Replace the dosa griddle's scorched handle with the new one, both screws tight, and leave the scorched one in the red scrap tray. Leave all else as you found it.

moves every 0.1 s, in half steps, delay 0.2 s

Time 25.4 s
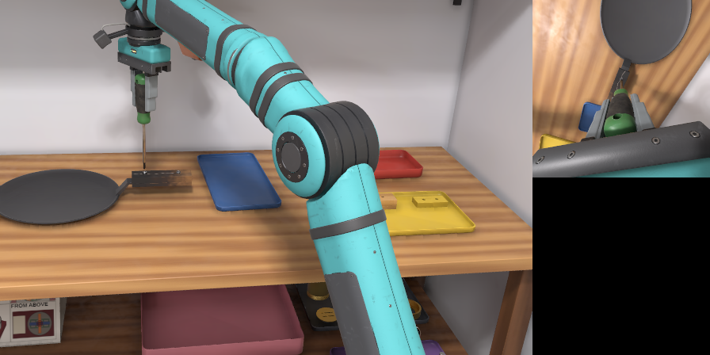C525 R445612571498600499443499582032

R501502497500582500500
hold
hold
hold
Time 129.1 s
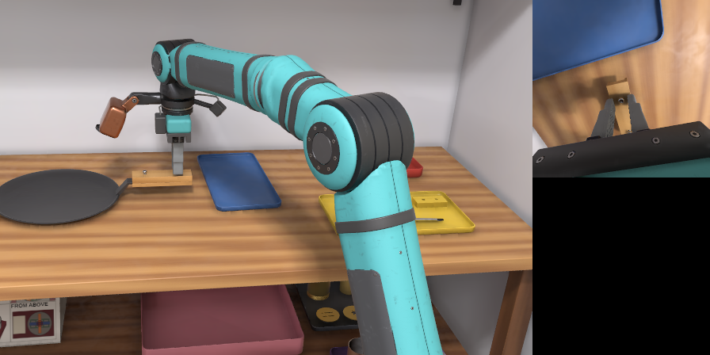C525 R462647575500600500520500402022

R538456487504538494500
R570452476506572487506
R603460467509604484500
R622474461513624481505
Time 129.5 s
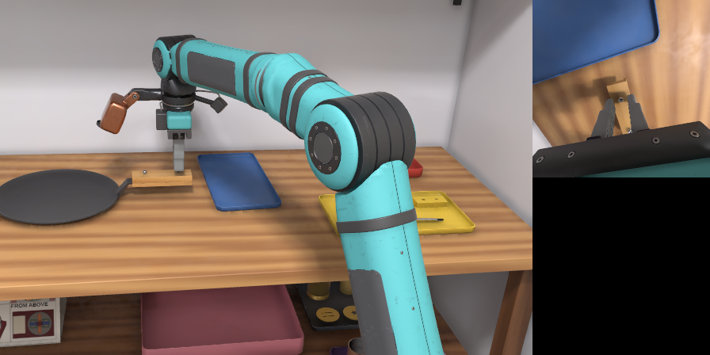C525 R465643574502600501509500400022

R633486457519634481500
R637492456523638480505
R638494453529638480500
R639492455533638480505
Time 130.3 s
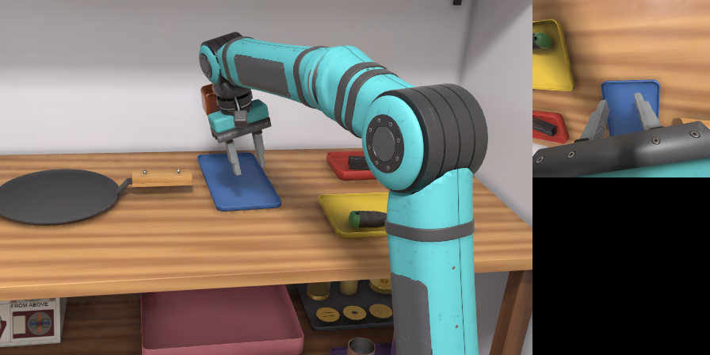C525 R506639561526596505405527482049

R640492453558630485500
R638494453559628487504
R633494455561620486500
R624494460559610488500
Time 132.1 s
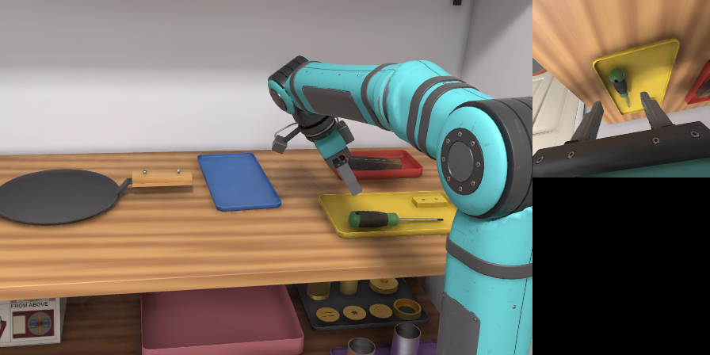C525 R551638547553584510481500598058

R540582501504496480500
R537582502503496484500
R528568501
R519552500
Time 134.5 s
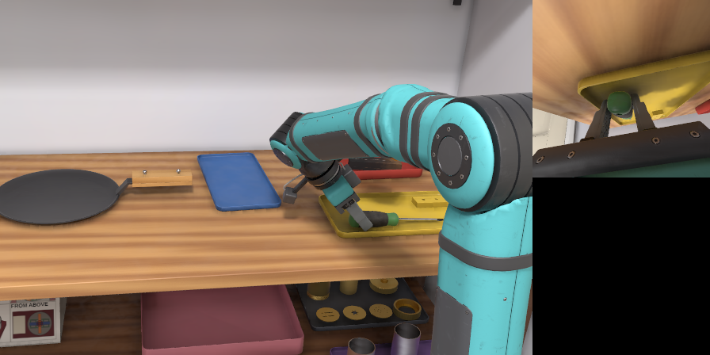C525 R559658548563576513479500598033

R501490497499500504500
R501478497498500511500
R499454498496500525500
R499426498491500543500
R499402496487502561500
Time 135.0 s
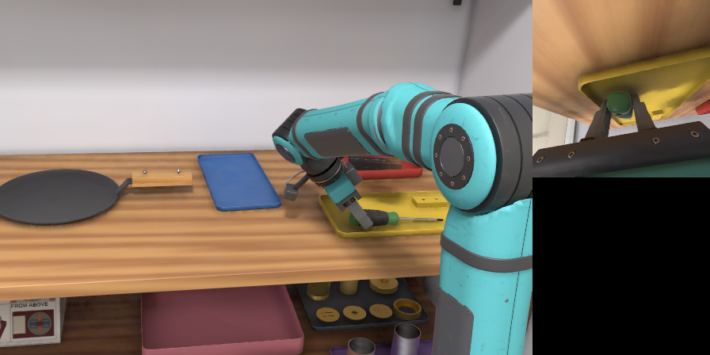C525 R559654547556582512479500598033

R497384497485502575500
R495378497484500584500
R493382498483500588500
R493390498484498590500
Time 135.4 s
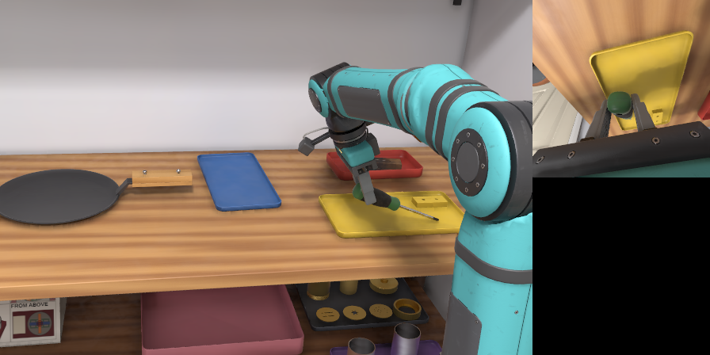C525 R558637547519598503480501598033

R495400497484500590500
R495412497482500591500
R495426497482500591500
R497444499483498586500
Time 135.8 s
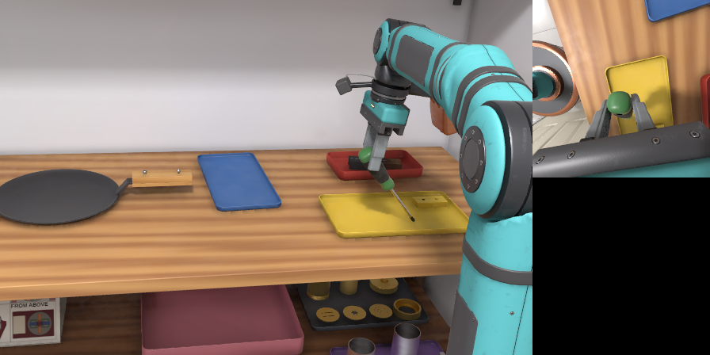C525 R557623547475597495480500598033

R497462499484498577500
R499480498487500561500
R499502498490500539500
R499512498494500521500
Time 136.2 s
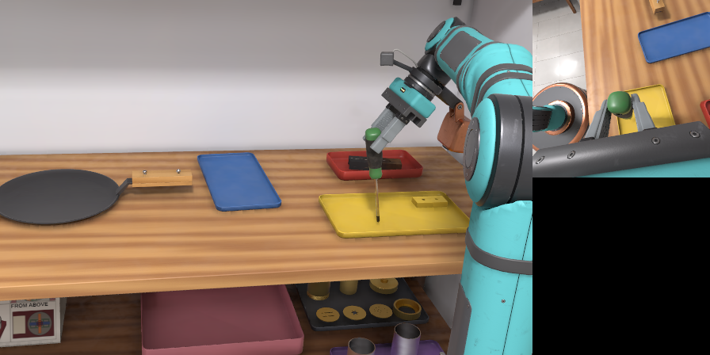C525 R557616547434574486479500598033

R499512496
R499506496500500500500
R501504497502500489500
R501506497504500475500
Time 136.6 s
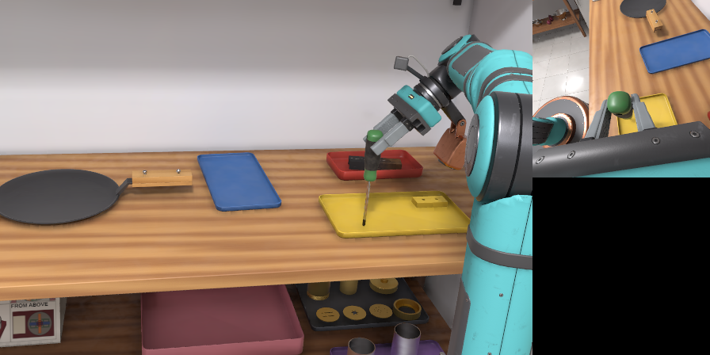C525 R557617547429569485479500598033

R502510499507500459500
R502512499509500446500
R502512499511500439500
R502514499512500437500
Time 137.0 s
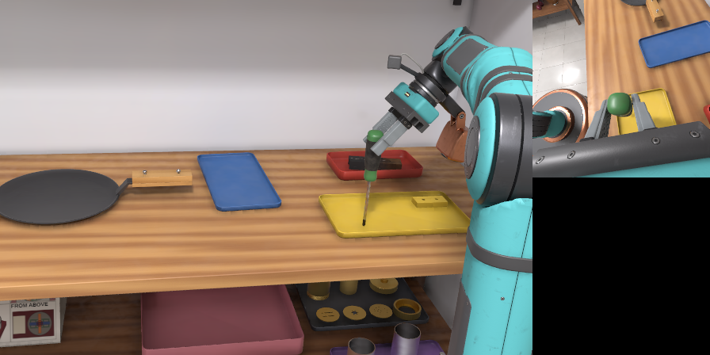C525 R557618547442581488479499598033

R504516499512502435500
R504518501514502434500
R504520501514500434500
R504522501512500441500
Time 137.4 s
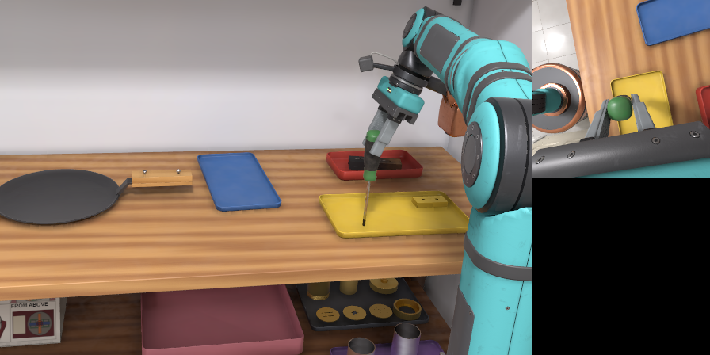C525 R557619547477597496480499598032

R504524501509500451504
R504530499507500466500
R502542499504500480500
R502550499
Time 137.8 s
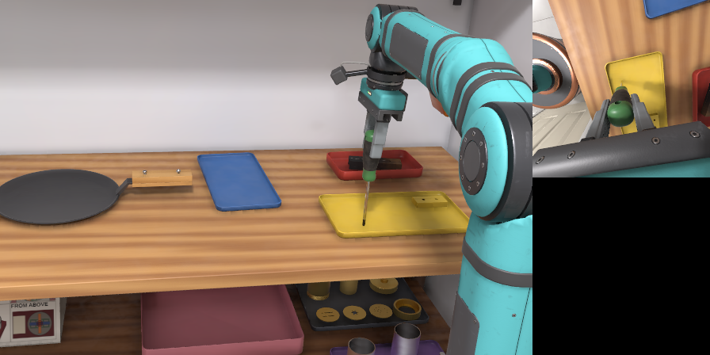C525 R558620547500600501479499598032

R502554499
R502550499
hold
hold
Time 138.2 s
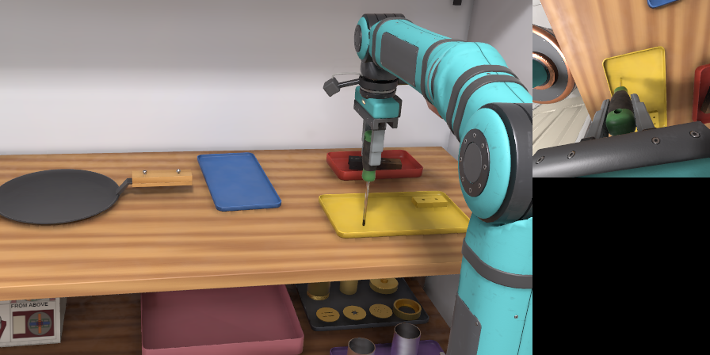C525 R558625547504600501479499598032

hold
hold
hold
R502504499497486499490
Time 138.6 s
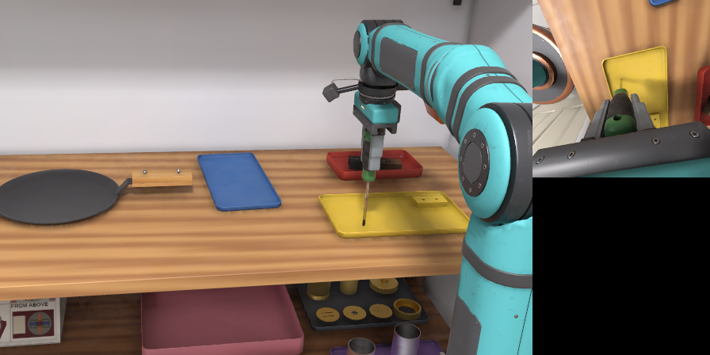C525 R558626547504600502479499598032

R497488499497466499500
R480468503497432499500
R455444505497402499500
R427434508496376499500
R403440512496362499500
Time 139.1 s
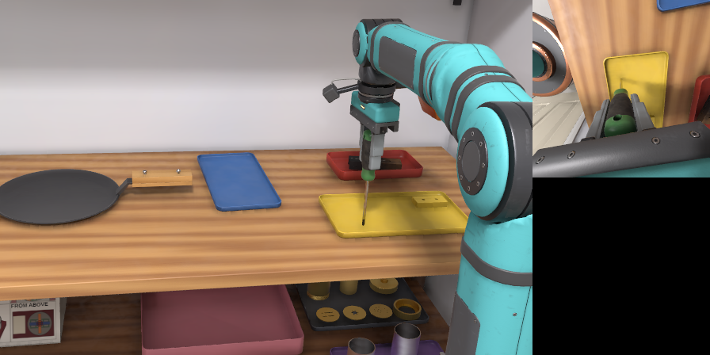C525 R556624548504600501457501590032

R387450517494354500500
R381458517494350502500
R377464516494350502500
R375472517494350502500
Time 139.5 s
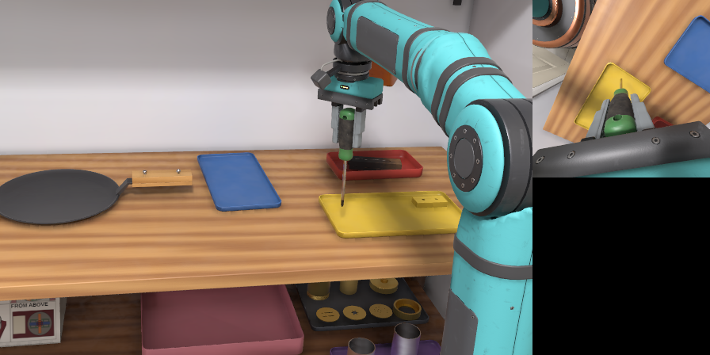C525 R539614550504600501403504525032

R373482517494350502500
R371488518494350502500
R371494518495350504500
R371496518495350504500
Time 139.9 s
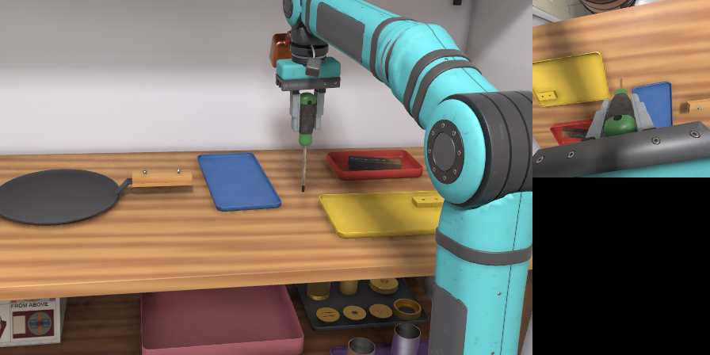C525 R521611553504600501412504453032

R371498518497350503500
R369498519496350501500
R369498519496350501500
R369498519496350501500
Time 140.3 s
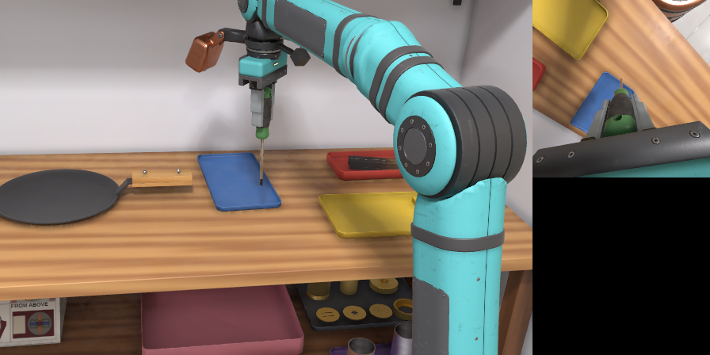C525 R497611557502600501486501401032

R371498518496350501500
R371496518496350501500
R371498518498350501500
R371498518499350503500
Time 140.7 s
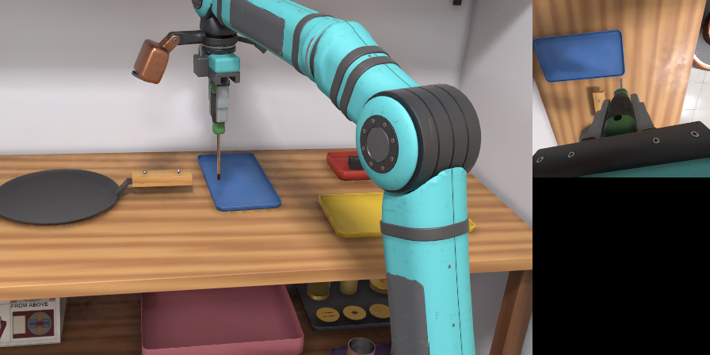C525 R479611560502600501557499418032

R375498517499356503500
R385496516498364501500
R407498512500390500500
R433498508500420500500
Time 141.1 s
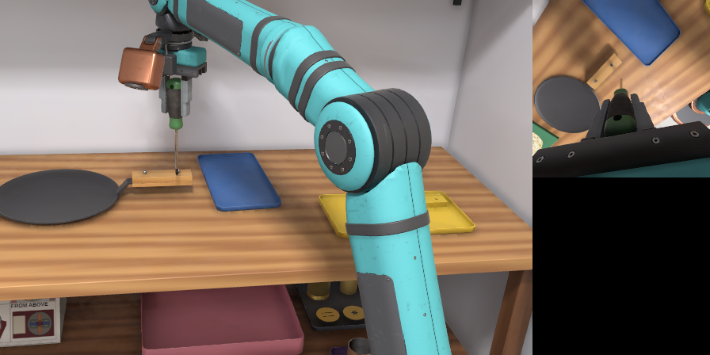C525 R455611563500600500600500495032

R463496504501454502500
hold
hold
R501496497500498500500
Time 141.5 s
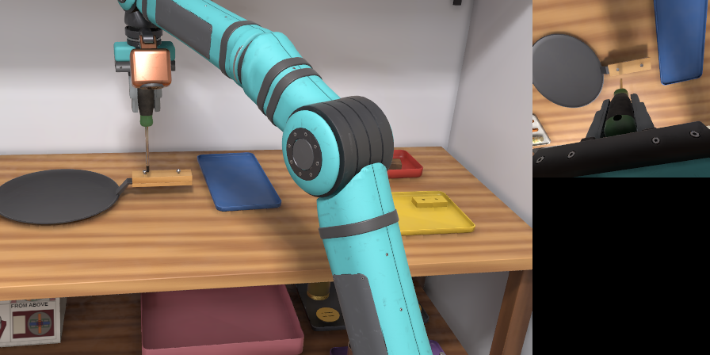C525 R447611565500600500596500529032

R501498497
hold
hold
R499496511500498500500
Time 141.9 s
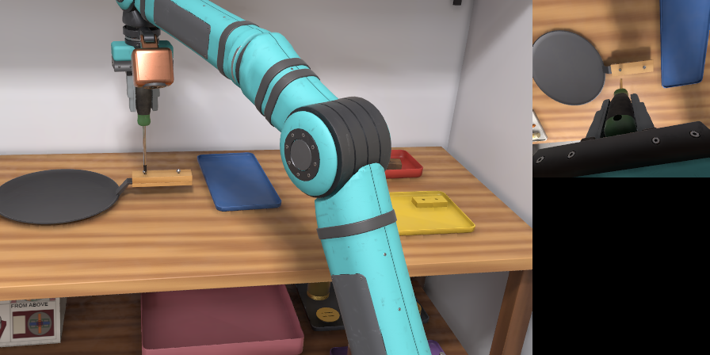C525 R446611565500600500595500531032

R496496527498496501500
R494504534498494501500
R496512531
R498514520500496500500
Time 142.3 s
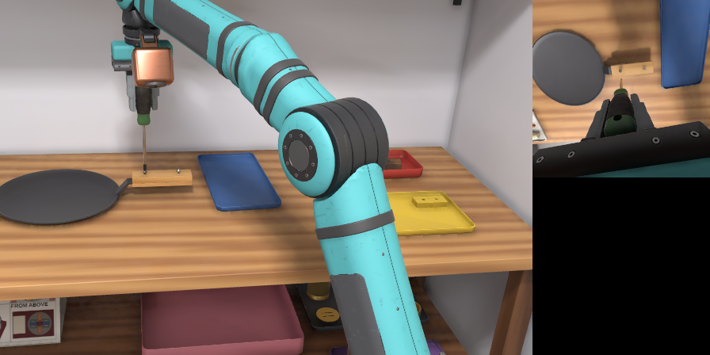C525 R446611567500600500595500532032

R501514508500506500500
R501510502500546500500
R501504497500590500500
R501502497500624500500
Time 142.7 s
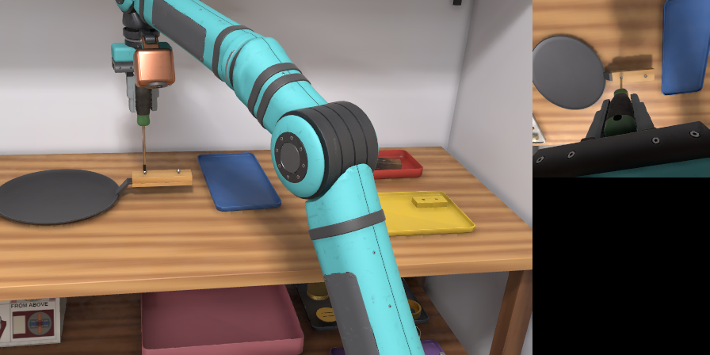C525 R445614571500600499595500532032

R501502497500640500500
R502502499498646501500
R502502499501650502500
R502500499501650502500
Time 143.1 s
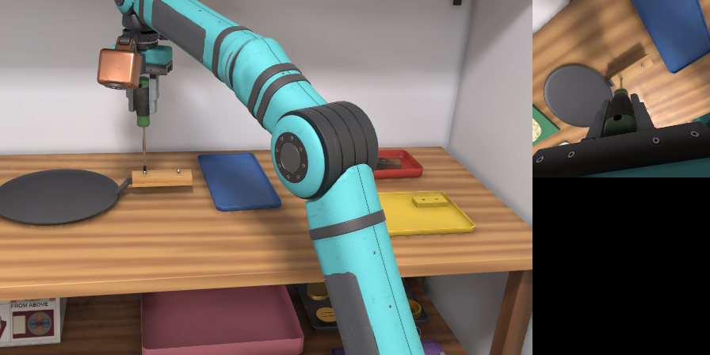C525 R445614571500600500594500467032

R501500497501650502500
R501500497501650502500
R501500497501650502500
R501500497500648500500
